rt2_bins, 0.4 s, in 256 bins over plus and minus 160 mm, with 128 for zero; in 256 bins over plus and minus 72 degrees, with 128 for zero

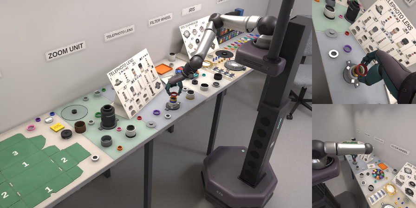R 393 361 99, 0 0 -100, 76 65 0, 37, tips 15 20 124, 24 72 125, 7 72 125, -10 42 56, -22 41 51. Base. Camera -535 1549 1056, 55 -61 -57, -73 -69 3

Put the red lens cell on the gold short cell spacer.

0 129 129 122 127 127 128 197 128 128 128 128 128 128 128 128 128 128 128 128 128 128 128 128 128 128
